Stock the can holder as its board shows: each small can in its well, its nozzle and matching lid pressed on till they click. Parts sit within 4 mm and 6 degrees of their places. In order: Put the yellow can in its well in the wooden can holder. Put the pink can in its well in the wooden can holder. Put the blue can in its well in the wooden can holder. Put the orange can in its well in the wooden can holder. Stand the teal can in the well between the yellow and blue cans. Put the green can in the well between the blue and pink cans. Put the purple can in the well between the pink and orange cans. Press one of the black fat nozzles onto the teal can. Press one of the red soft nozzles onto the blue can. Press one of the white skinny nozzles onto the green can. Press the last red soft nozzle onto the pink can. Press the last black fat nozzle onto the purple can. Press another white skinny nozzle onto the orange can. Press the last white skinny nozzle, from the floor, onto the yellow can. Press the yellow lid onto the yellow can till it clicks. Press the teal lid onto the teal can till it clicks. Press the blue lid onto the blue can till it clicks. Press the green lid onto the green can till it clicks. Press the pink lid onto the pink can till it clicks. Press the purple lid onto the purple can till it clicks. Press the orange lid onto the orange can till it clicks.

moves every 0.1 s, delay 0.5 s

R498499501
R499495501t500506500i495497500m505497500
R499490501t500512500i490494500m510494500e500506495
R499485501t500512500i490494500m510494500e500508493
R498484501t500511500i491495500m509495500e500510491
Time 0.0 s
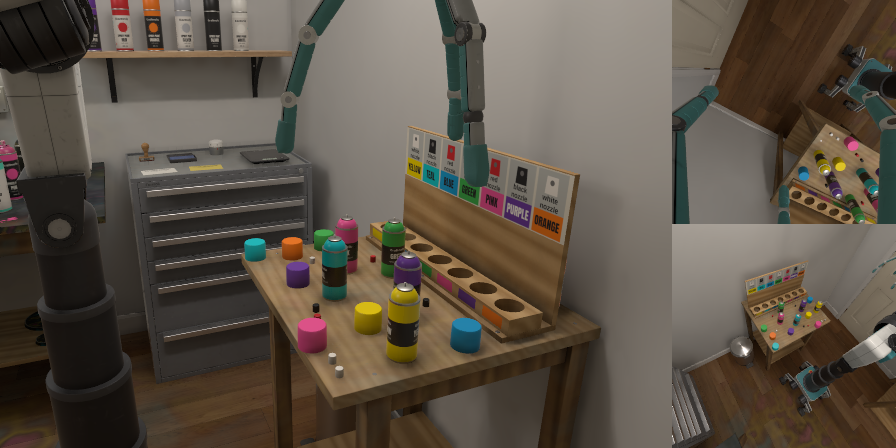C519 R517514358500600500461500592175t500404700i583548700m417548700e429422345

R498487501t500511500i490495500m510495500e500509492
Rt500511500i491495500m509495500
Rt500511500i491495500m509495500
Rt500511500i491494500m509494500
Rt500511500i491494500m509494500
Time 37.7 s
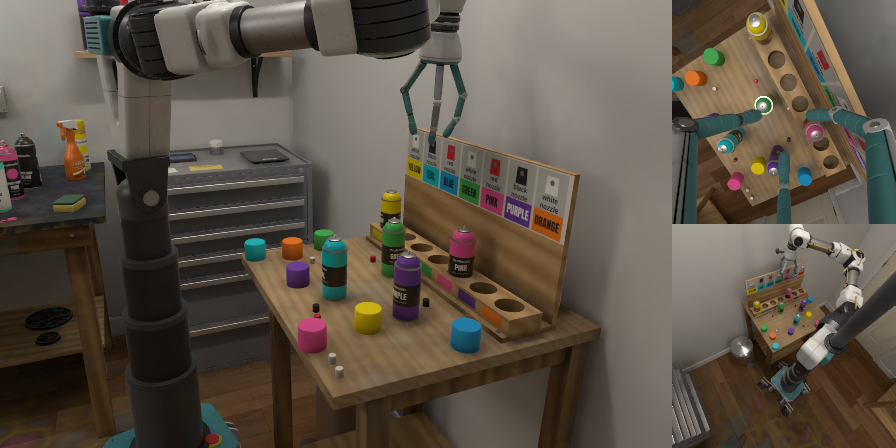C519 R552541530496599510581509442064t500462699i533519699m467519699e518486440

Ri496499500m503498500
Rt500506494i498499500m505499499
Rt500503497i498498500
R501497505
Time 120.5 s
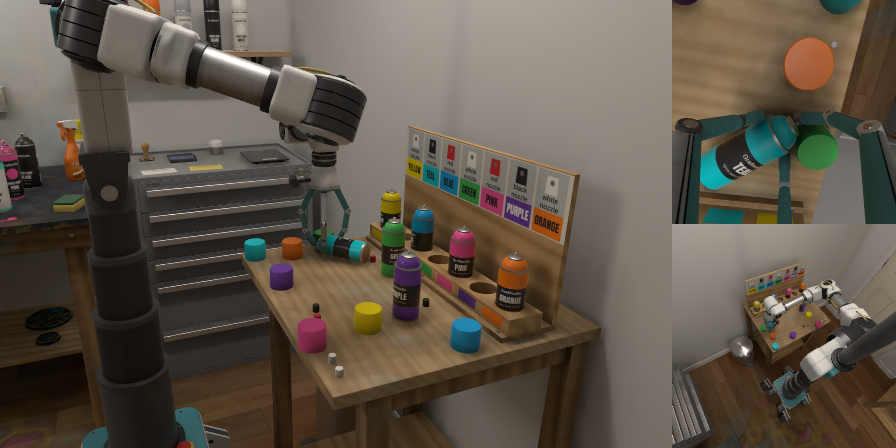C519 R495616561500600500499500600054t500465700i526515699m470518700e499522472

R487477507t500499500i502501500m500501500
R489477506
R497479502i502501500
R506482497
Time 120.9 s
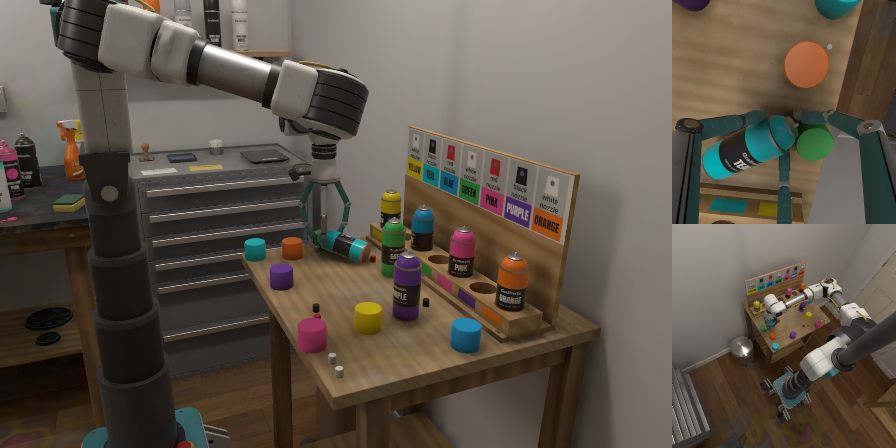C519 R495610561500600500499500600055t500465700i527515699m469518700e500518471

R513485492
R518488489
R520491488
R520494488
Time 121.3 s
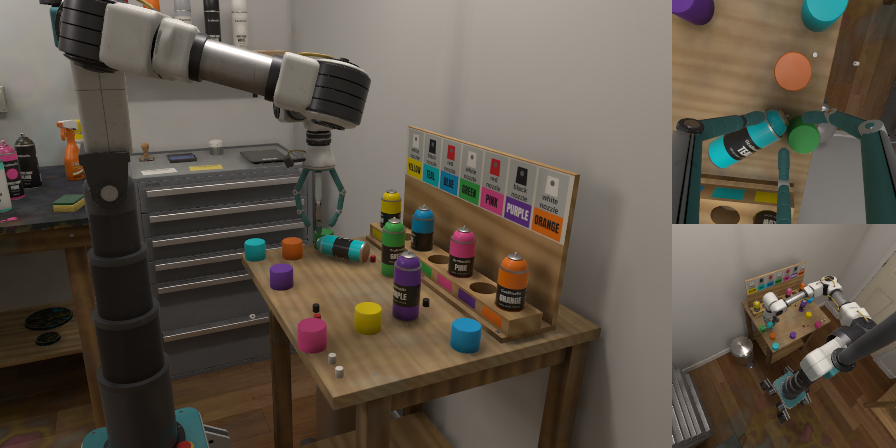C519 R492603563500600500499500600054t500466700i528517699m471517700e501515473

R521496487
R521498488
R520500488
R518501489
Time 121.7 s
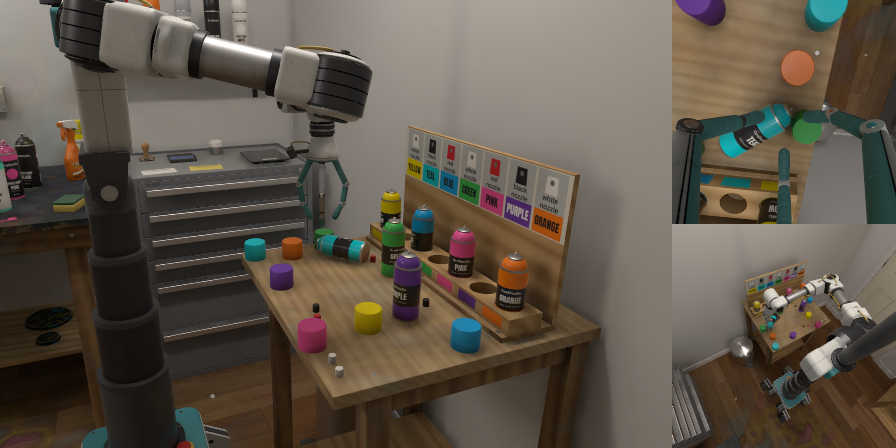C519 R495598561500600500499500600055t500466700i529517699m471517700e502512471

R512501492
hold
hold
hold
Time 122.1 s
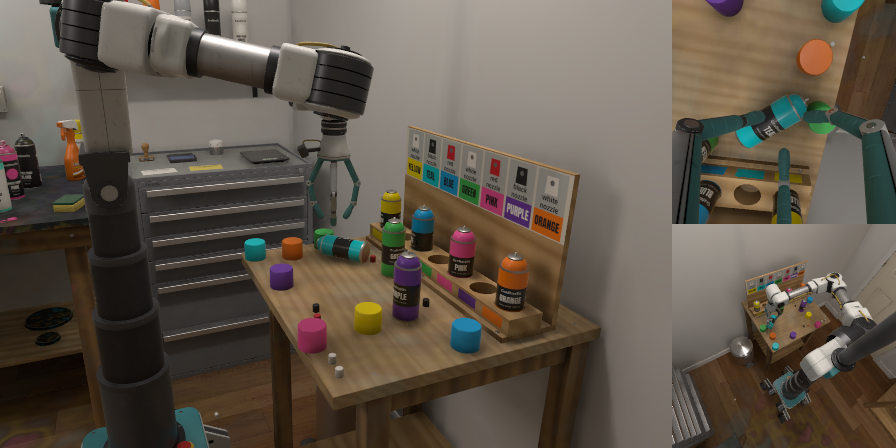C519 R502597557500600500499500600055t500466700i529517699m471517700e502511466

R499499501
hold
R497500502t500497500i502501500m497501500
R490503505t500492500i507504500m492504500
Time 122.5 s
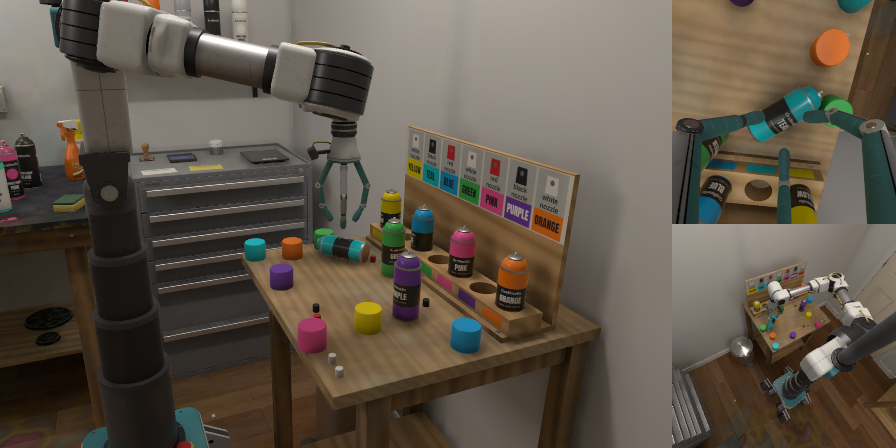C519 R507597554500600500499500600055t500466700i529517699m471517700e502510464

R482506510500499500500t500490500i509505500m491505500
R473510515
R469512518500498500500e500508517
R470512517
R474510515
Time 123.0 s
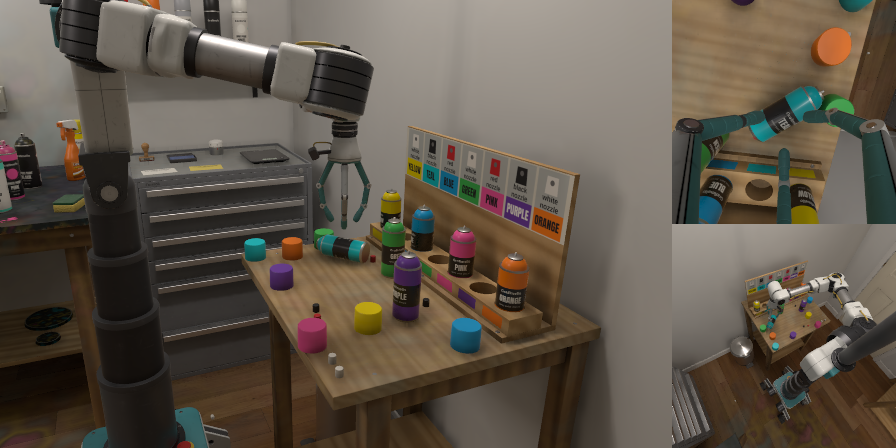C519 R507597554500600500499500600056t500465700i530517699m471517700e502510464

R482506510500499500500
hold
R495500502
hold
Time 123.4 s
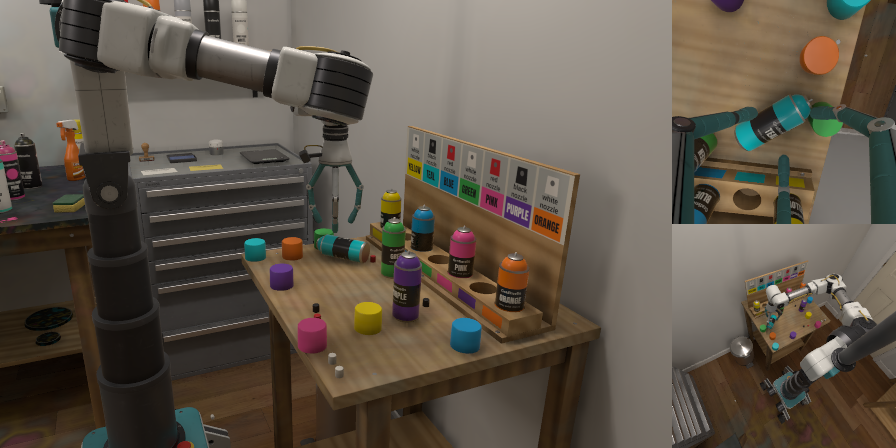C519 R501600558500600500498500600076t500456700i538522699m462522700e501513467

hold
hold
R498507501
R498516501
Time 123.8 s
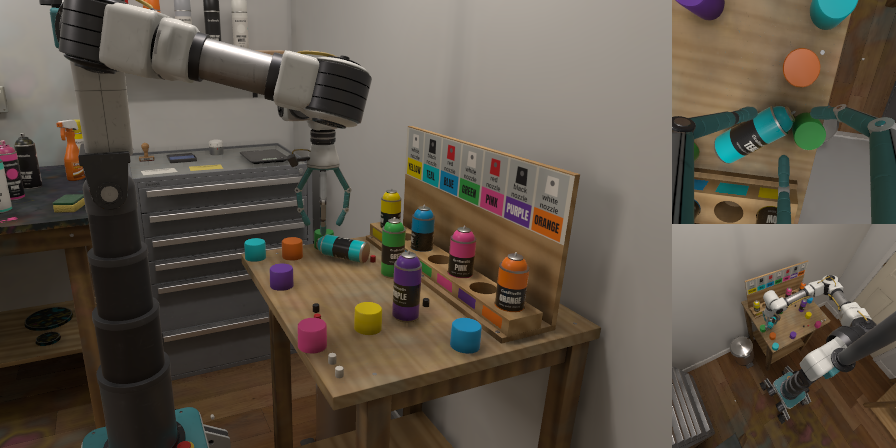C519 R494603561500600500497500600076t500455700i538522699m462522700e501515471

R498524501
R498527501
R499526500
R499523500
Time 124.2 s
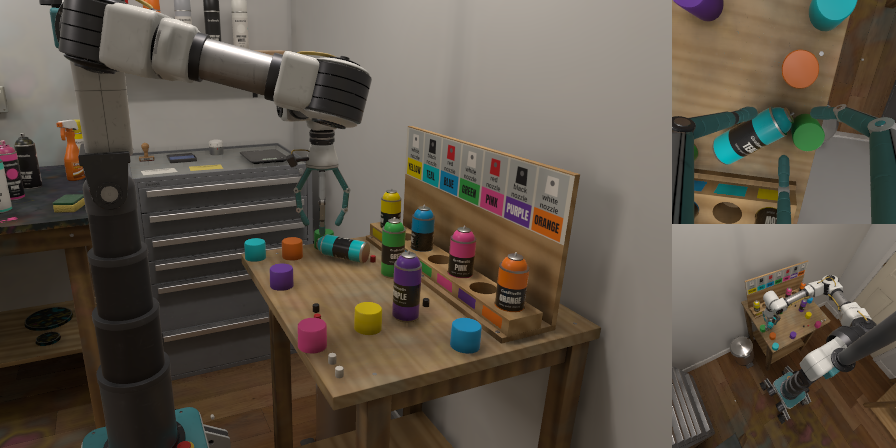C519 R494603561500600500497500600076t500455700i538522699m462522700e501515471

R499515500
hold
hold
hold
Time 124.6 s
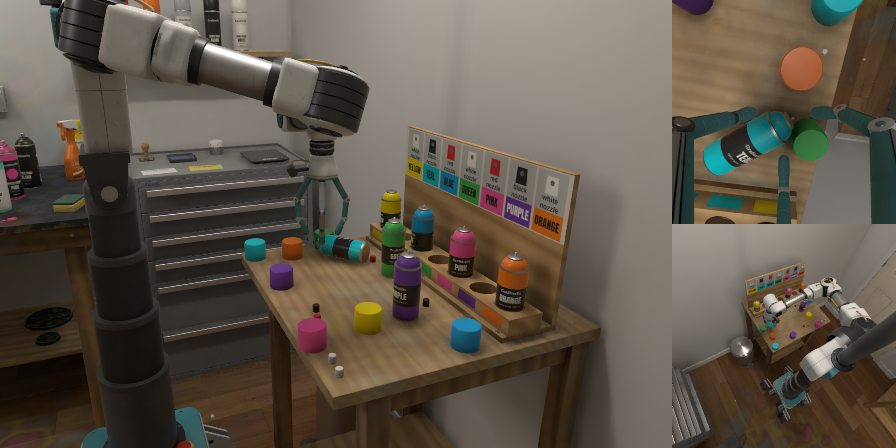C519 R494610562500600500497500600076t500455700i538522699m462522700e500518472

hold
R499499501t500503500i498499500m503499500
Rt500508500i493496500m504498500
Rt500505500i491495500m504497500
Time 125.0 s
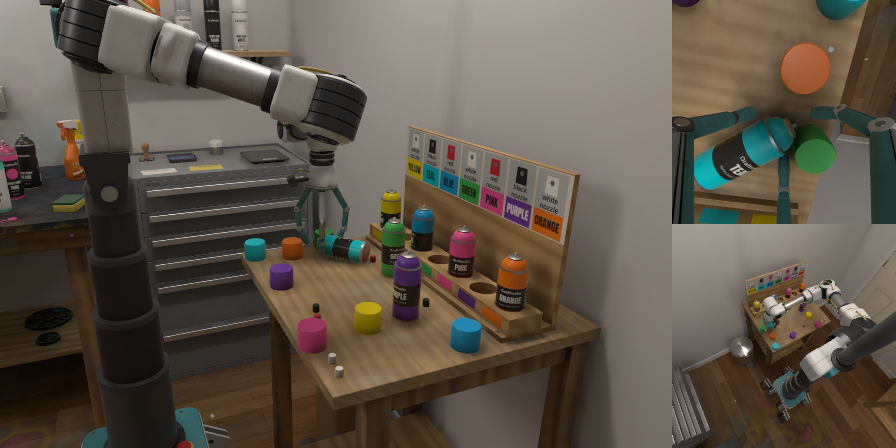C519 R494616561500600500497500600076t500455700i538522699m462522700e499521473

Rt500505500i496497500m504497500
Rt500504500i497498500m504497500
Rt500502500m502499500
Rt500506499i492495499m507496499
Rt500510498i487493497m512493497
Rt500511498i487492497m514492497
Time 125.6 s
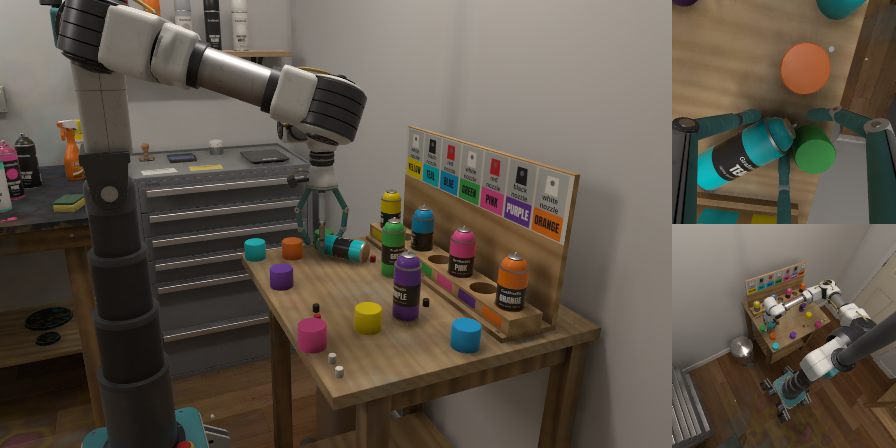C519 R494616561500600500497500600065t500462700i532519699m465520700e499522473

Rt500507499i495497499m510492498
Rt500507499i498499500m508491498
Rt500505499i499501500m505492498
Rt500504499i501502500m503493499
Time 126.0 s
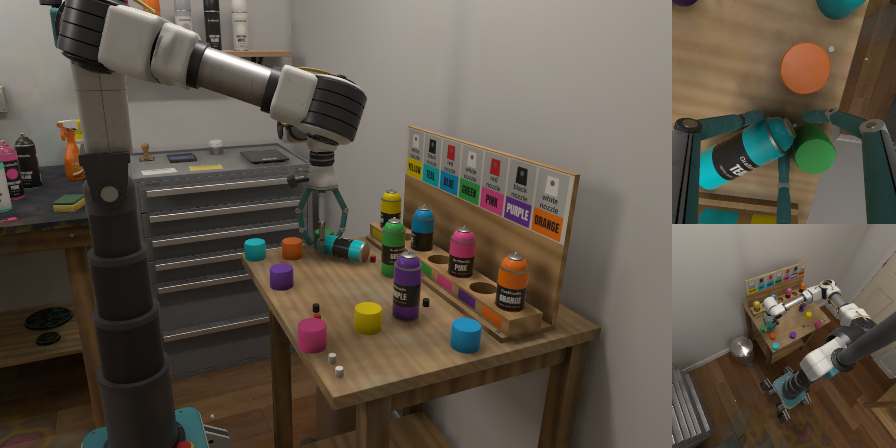C519 R494616562500600500497500600056t500465700i528516699m469518700e499522473

Rt500503500i502502501
Rm502495500
Rt500503500i502501501m502496500
R499495500t500503500
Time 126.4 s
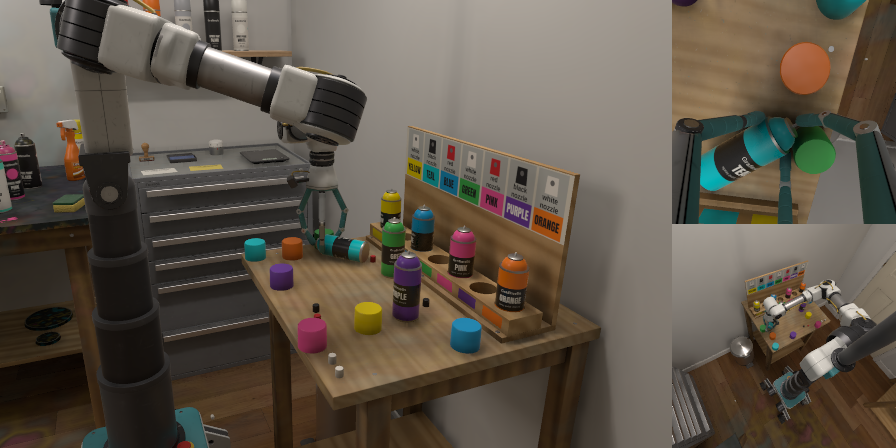C519 R494616562500600500497500600049t500467699i521512698m471519699e499522473

R499492500i502500500
R500488500t500502499m502497499
R500488500
R499490500i501501500
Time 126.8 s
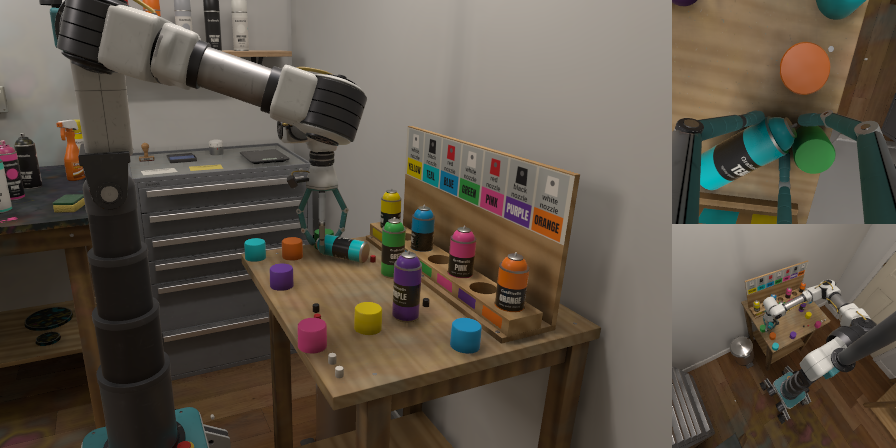C519 R494616562500600500497500600052t500466700i523514699m470518700e499522473

Rt500502500
hold
hold
R499498501
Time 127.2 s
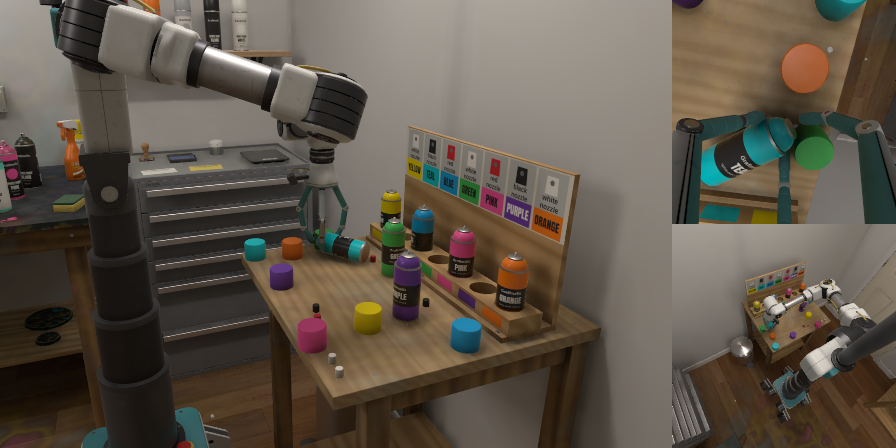C519 R494614561500600500497500600053t500466700i525514699m469519700e500521472

hold
hold
hold
R500495500t500506499i495497499m507493499
R500491500t500512498i488493497m515489497
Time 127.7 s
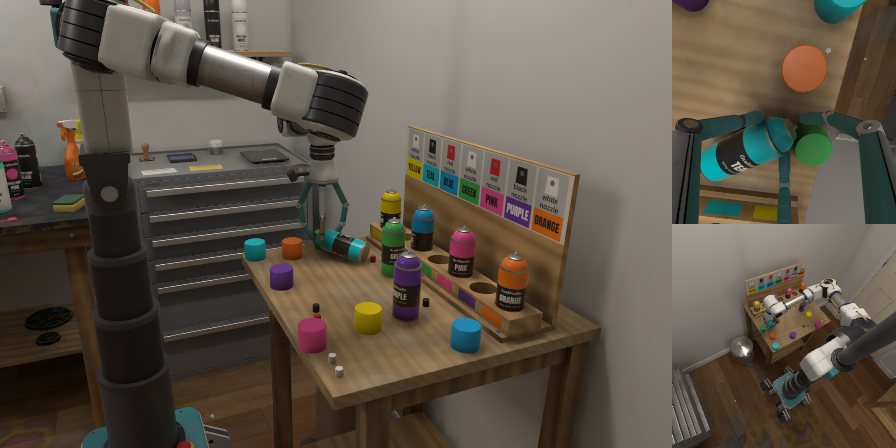C519 R494612561500600500497500600054t500466700i526515699m469519700e500520472

R500487500t500518496i481489495m522485494
R498486500m521484494
R497486501t500512497i496498499m514486496
R496487502t500508498i502502500m509487497
R497490502t500506499i505504502m506488498
Rt500505499i506505501m504490498
Rt500504500i504502501m503492499
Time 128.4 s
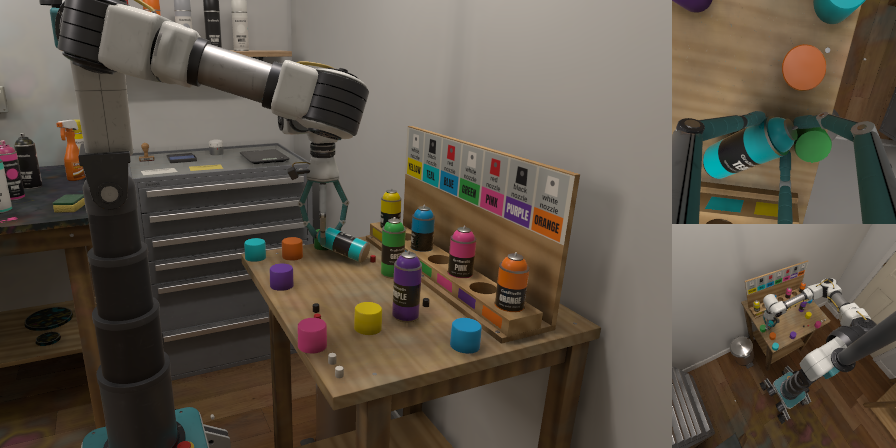C519 R494610561500600500497500600044t500468699i516509697m472519700e500519472

hold
Rt500508498i496497499m509490497
Rt500513497i490494497m515487496
R499498500t500515496i488493496m518485494
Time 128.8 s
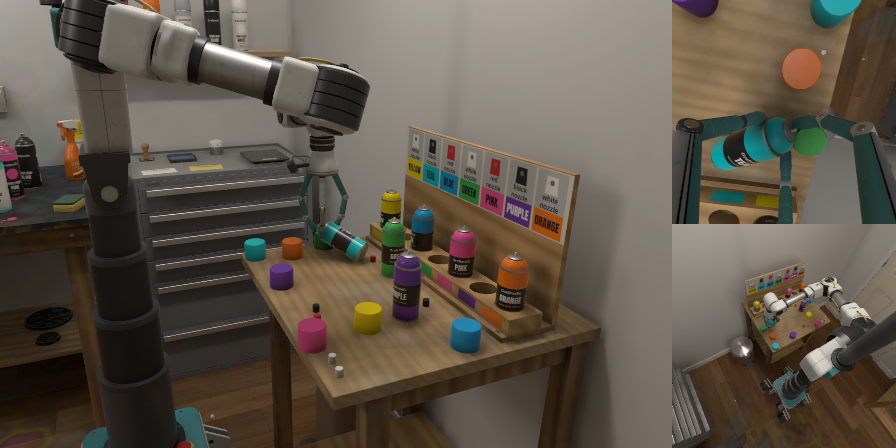C519 R494606561500600500497500600046t500467699i518510697m471519700e501517472

R504493501500503499500t500519495i486492495m523480492e502492499
R510489501500506499500t500520495m524479491e502491499
R513487502500509499500
R512489502500511500500m524478491
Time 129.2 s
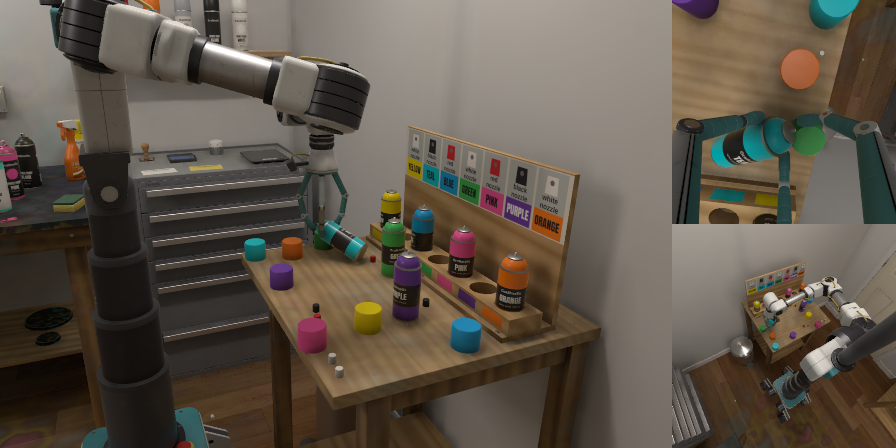C519 R494606562500600500497500600049t500466700i521512698m470518700e501517472

R511491502499511500500
R510492502499511500500i488494496m523478491
R509492502499510499500
R508493502500509499500m522477491
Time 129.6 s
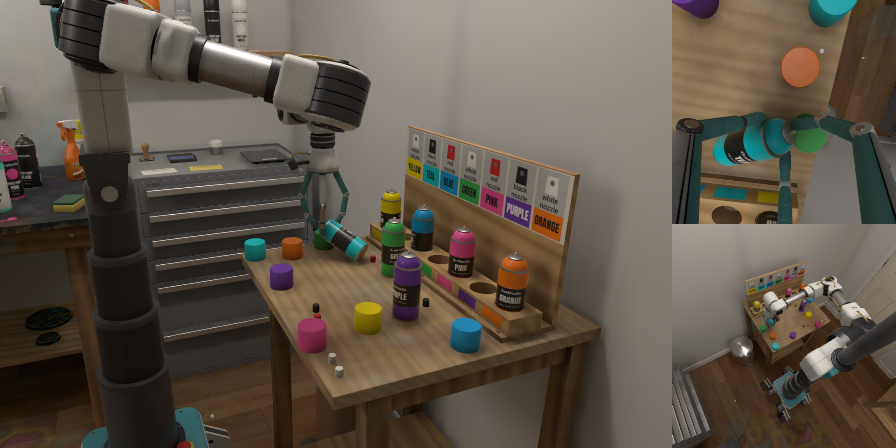C519 R495605562500600500499500600043t500468699i515509696m471519699e501516472

R505494501500507499500
hold
hold
hold
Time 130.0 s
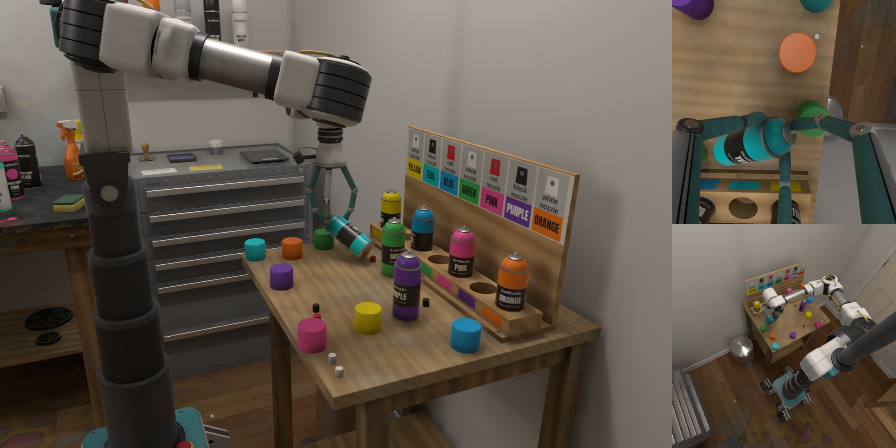C519 R499602562500600500511500599043t500468699i515509696m471518699e501514472

hold
R493498496501503501500
R487498492503506502500i490494497m522477491
R483498487505510504500
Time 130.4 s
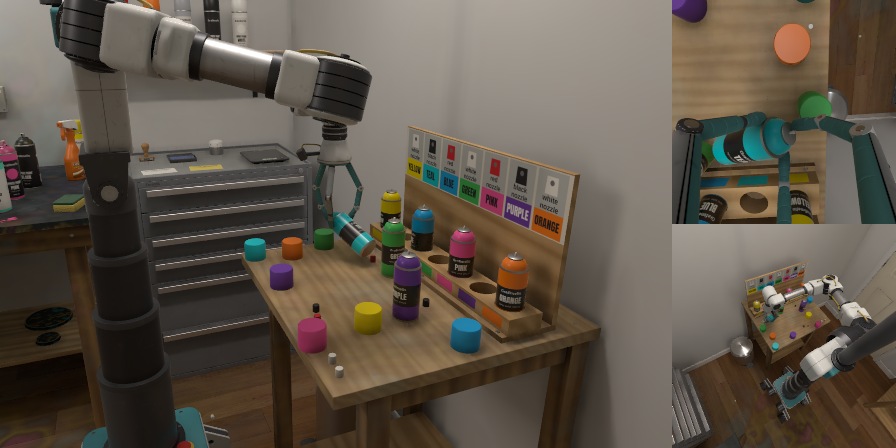C519 R502600563500600500519500598043t500468699i514509696m470518699e501514472

R483497484507511506500
R485495483508512507500
R488494483509511508500
R490493482510511508500
R493493482511510508500i491495497
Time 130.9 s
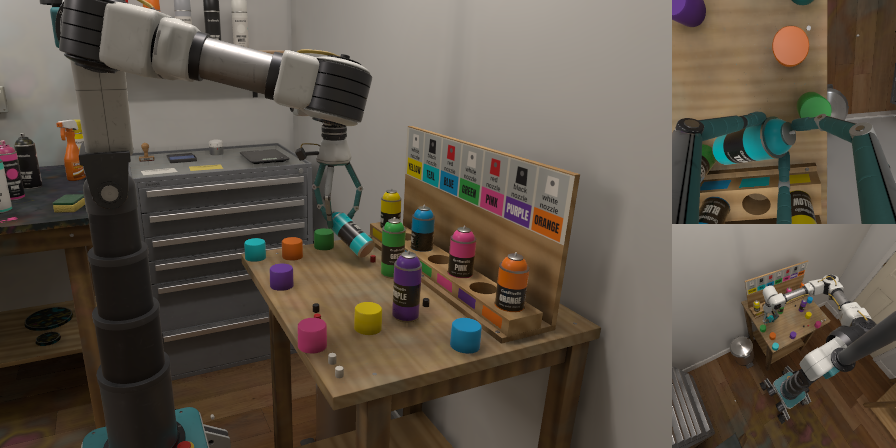C519 R500600562499600501522499598043t500468699i514509696m470518699e501514470

R495492482512509508500
R497493482513508508500
R498492482513507508500
R500493481513506508500i492495498
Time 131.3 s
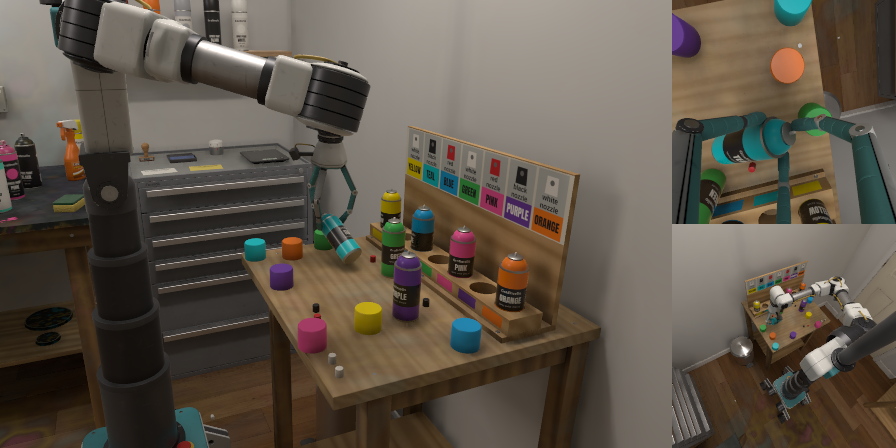C519 R495600557493599510534493594043t500468699i514509696m469517699e500516459

R501493481513505508500
R502493481513505509500
R504494482514504509500
R506494482515503508500
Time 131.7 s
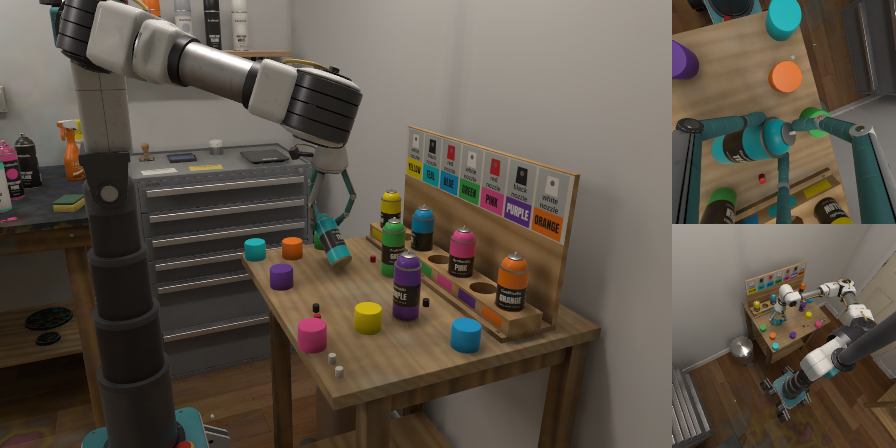C519 R493598552485596524545485588043t500468699i513509696m469517699e496517444

R508495482515502508500
R509495481515501508500t499519495i493496497
R509496482515501508500
R509498482515501508500t499519495i494496498e485496479
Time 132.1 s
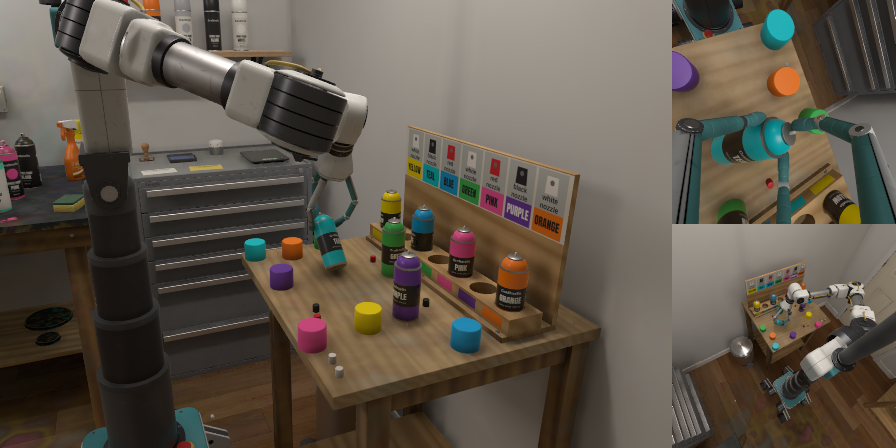C519 R493595547479590539552477582043t500468699i513509696m469517699e490517430

R508499482515501507500
R509500482515501507500
R509501482515500507500
R509502483515500508500
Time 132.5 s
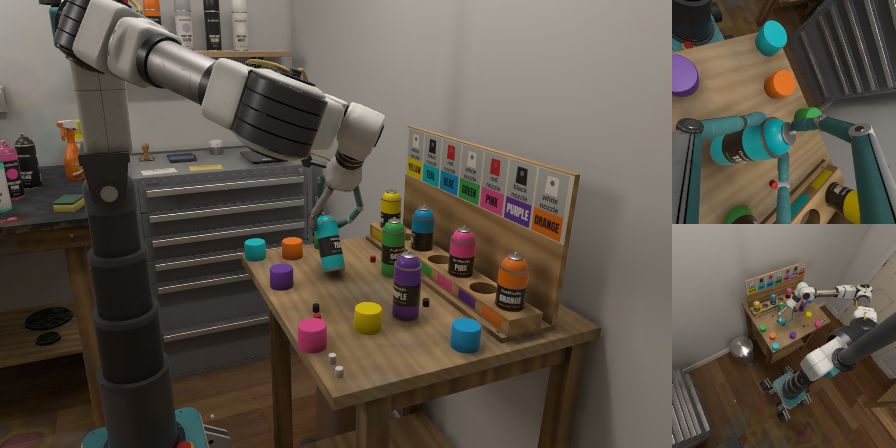C519 R495594542472580553557469576043t500468699i513509696m469517699e483516420

R507502485513500507500
R505501488511500506500
R503501492
hold
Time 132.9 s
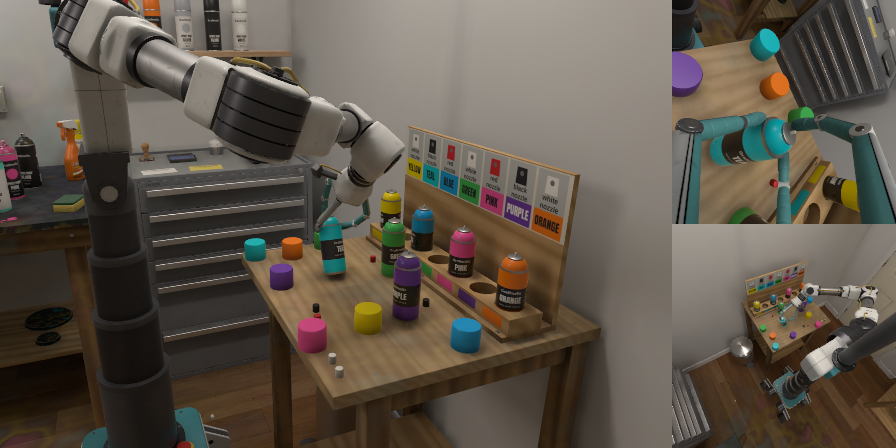C519 R498592537466567566560462570043t500468699i514509696m469517699e479516414

hold
hold
hold
R499500498502500501500
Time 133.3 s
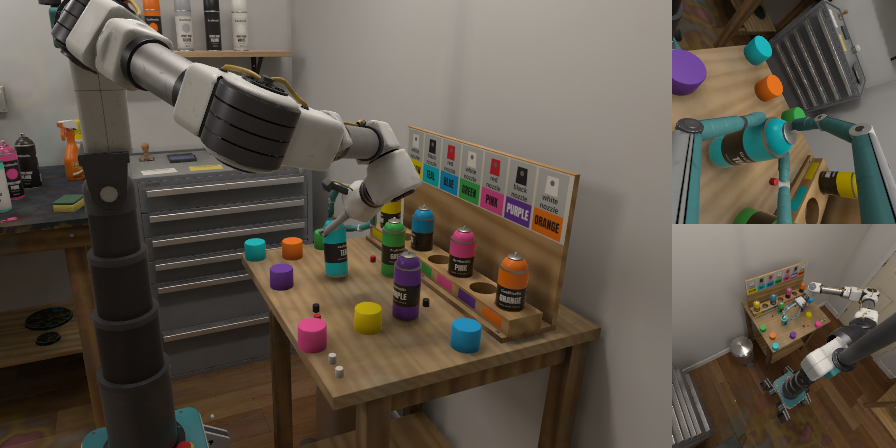C519 R501592533461553575564457564043t500468699i514510697m470518699e476518412

R500500496504500501500
R501501494506500502500t499519496i494496498m523477491
R502502493507500502500
R501502493507499502500
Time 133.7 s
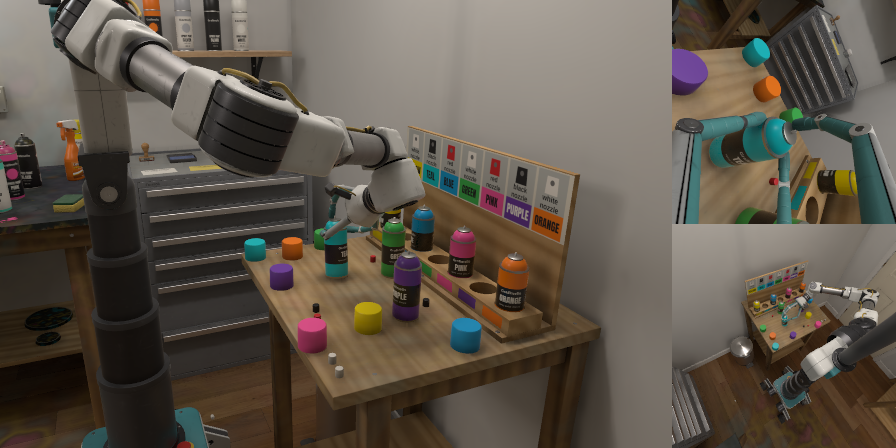C519 R501592531460551577564456563043t500468699i514510697m470518699e476519412

R501501494506500502500
R500501496
R500500499502500501500
hold
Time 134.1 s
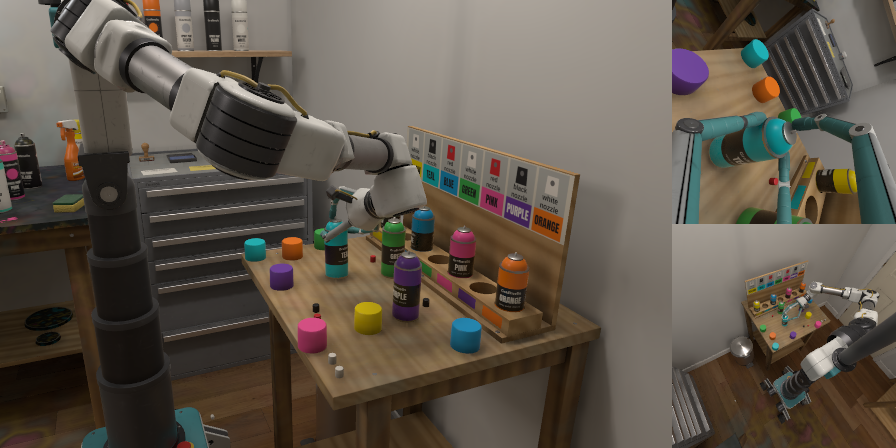C519 R502592530459547579565454561043t500468699i514510697m470518699e475520411

hold
hold
Rt499514497i496497499m518484494
R498500501t500505499i499499499m506494498
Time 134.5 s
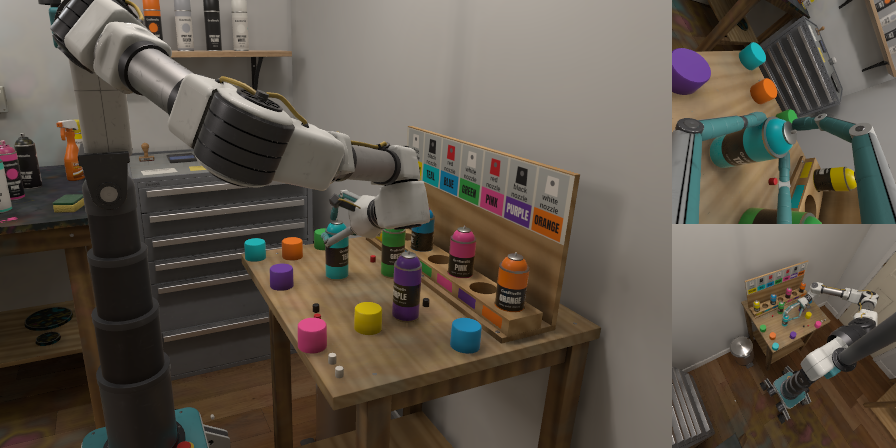C519 R502592528458541581566452558044t500468699i515510697m470518699e474522411

Rt500499500i501500500m499500500
Ri501500500m499500500
Rt500498500i501501500m498500500
Rt500498500i502501500m498500500
Rt500494500i507504501m495502500
Rt500490501i516508502m494503500
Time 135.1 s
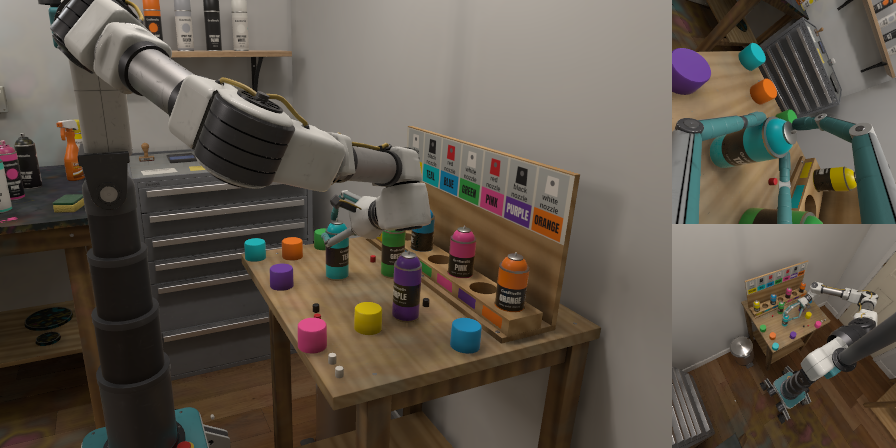C519 R502592528458540581566452558045t500468699i515510697m469519699e474522412

Rt500493501i516508502m496502500
Rt500499500m500499500
Ri505502501
Rt500502500i502501500
Ri501501500m501500500
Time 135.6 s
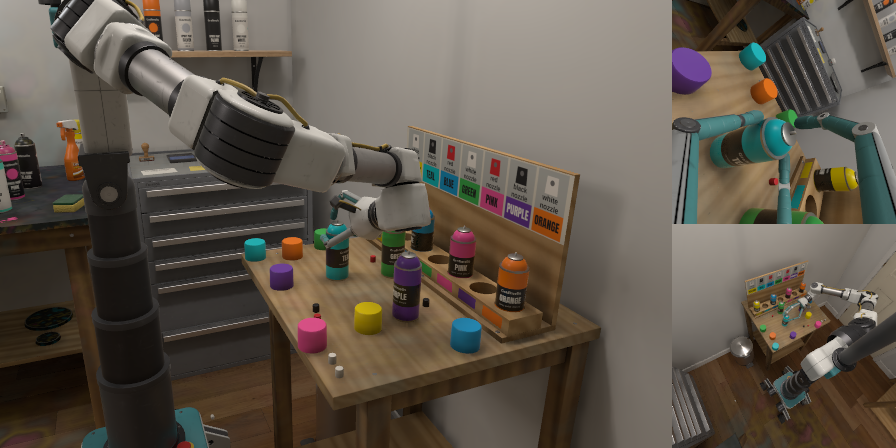C519 R502593528458540581566452558053t500463699i519512697m466520699e474522412

hold
hold
R499487500
R499476501500500499500
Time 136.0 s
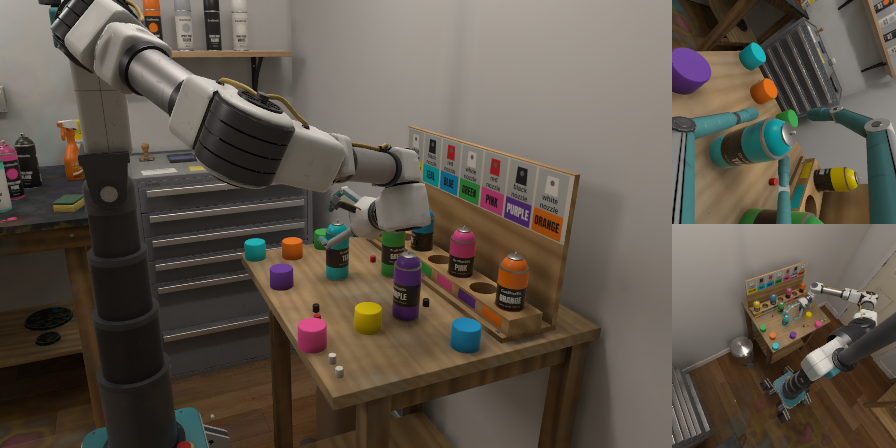C519 R502593528458540581566452558070t500458699i535520699m464521699e474522412

R499470501499499496500
R498472501498498491500
R498479501497495486500
R497486501496493480500
R498491502495492477500e499483493
R497493502494490475500
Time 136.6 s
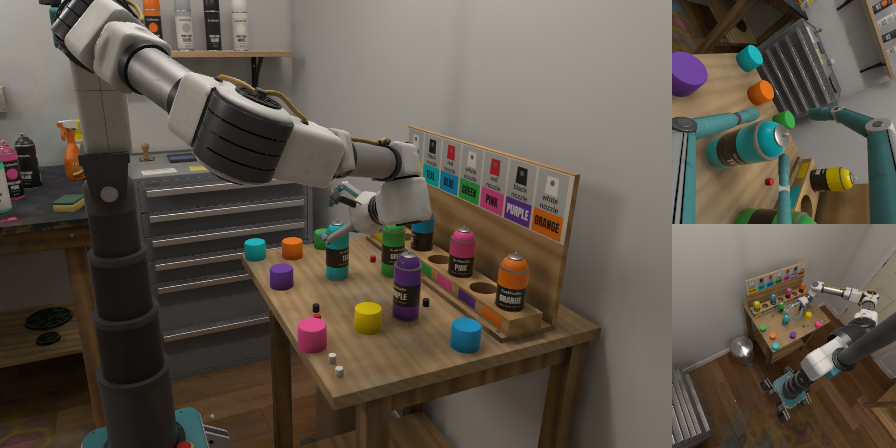C519 R502589528458541581566452558070t500459699i535521699m464521699e474521411

R498493502493489474500
R497494502492487474500
R497494503491485474500
R497494503490484474500
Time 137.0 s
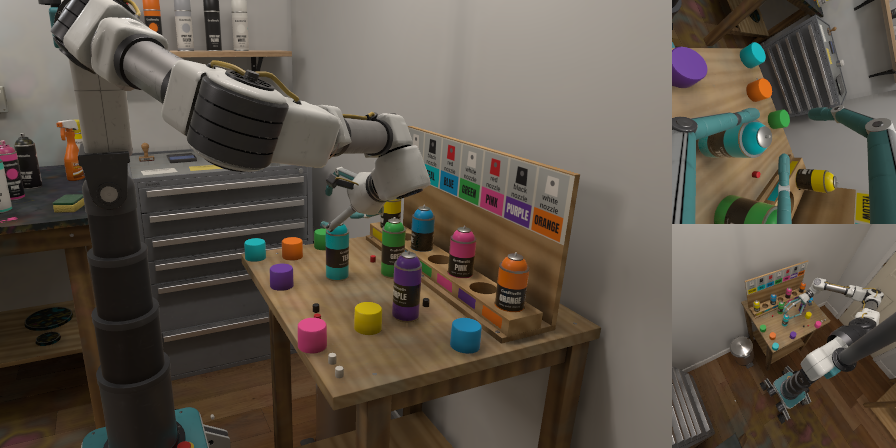C519 R502583528461549578555444563070t500459699i535521699m464521699e473516408

R498493504489482474500
R498494503488480474500
R498494504487479475500
R498495504486477475500
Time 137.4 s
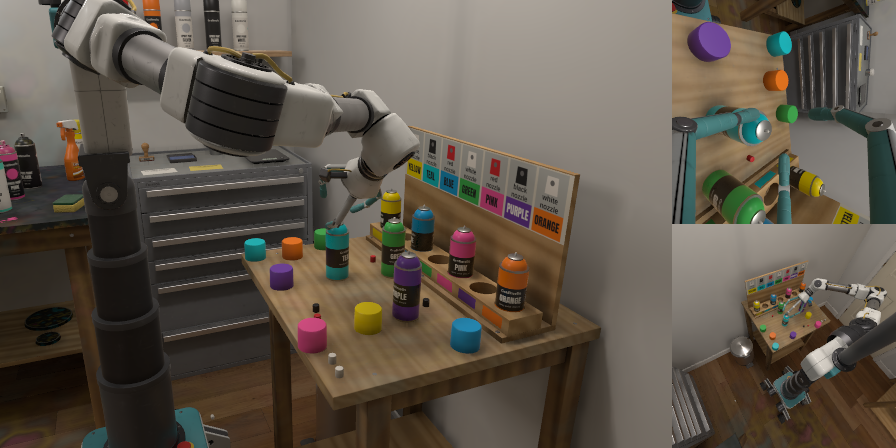C519 R502583528468565569529438572070t500459699i535521699m464521699e473512406

R497495504485476477500
R497496504484475479500
R497496504484475481500
R498496504484475483500
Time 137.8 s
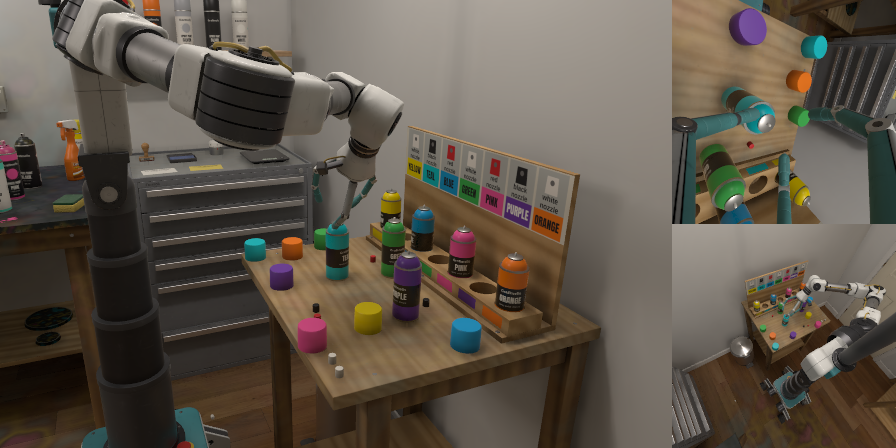C519 R502582528476580555496443582070t500459699i535521699m464521699e475510408

R498497504484476486500
R498497504484476488500
R498497504484476489500e521495534
R497499504484477491500
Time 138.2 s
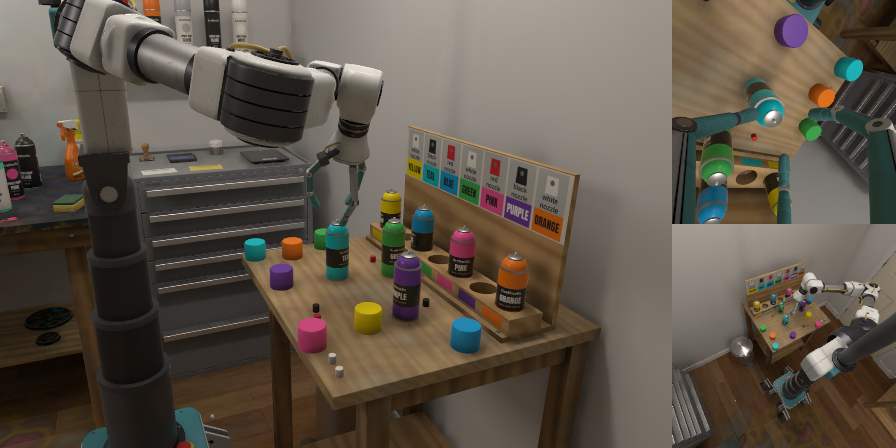C519 R503582527486592536462462584070t500459699i535521699m464521699e481511415

R498500503486481493500
R498502502490486495500
R499502501494492497500
hold
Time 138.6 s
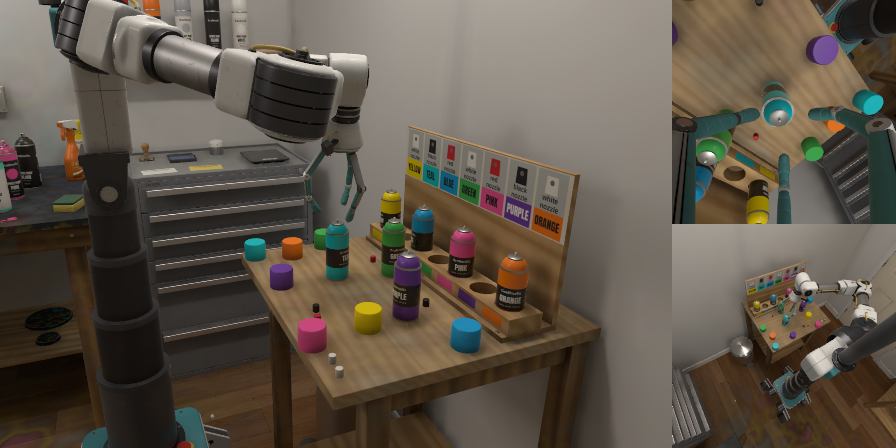C519 R503582527494598517436483575070t500459699i535521699m464521699e488511425

hold
hold
hold
R498499501
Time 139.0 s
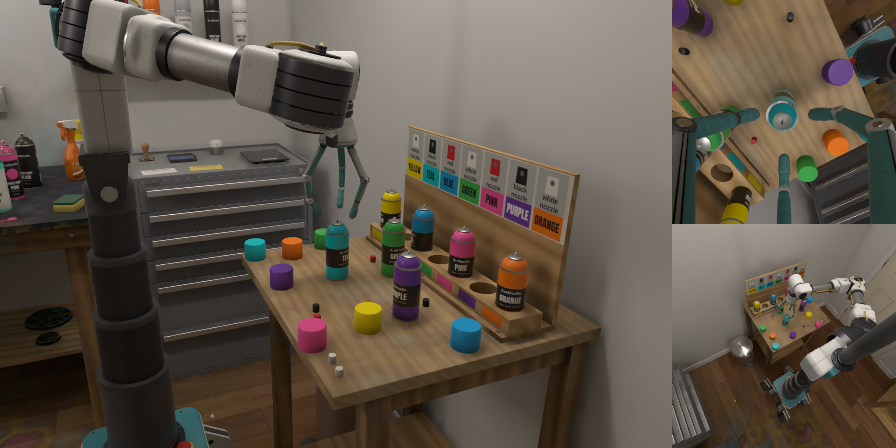C519 R503582527499600502421498562070t500459699i535521699m464521699e493510434

hold
R497500501
hold
hold
R498499501
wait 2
R499509501t500501500i499499500m501499500
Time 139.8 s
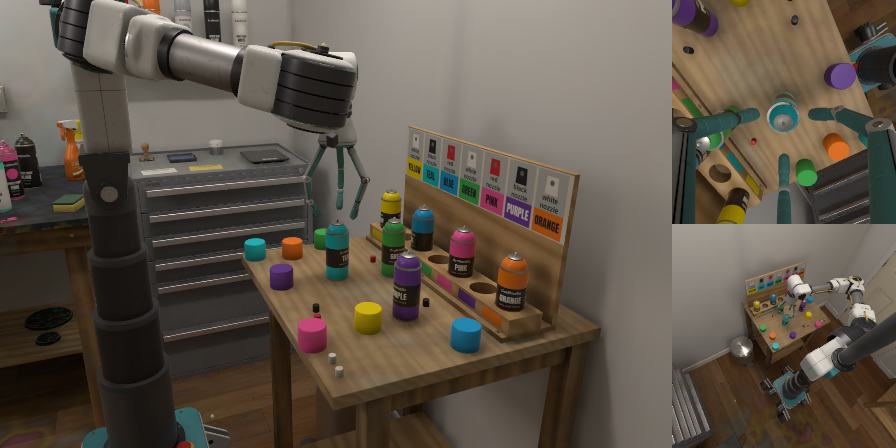C519 R503583527500600500420500560070t500459699i535521699m464521699e494510436

R499520501t500507499i492495499m509495499
R499532501t500502500i498499500m502499500
R500537501t500506499i494496499m506496499
R499536500t500498501i503501501m497501501
R499530500
R498519500
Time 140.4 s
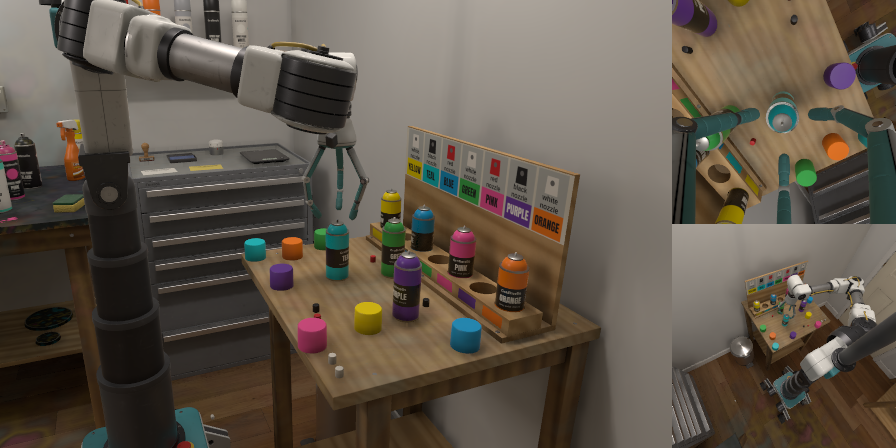C519 R503584527500600500420500560070t500459699i535521699m464521699e494511436

R498510500i501501500m499501500
hold
hold
hold
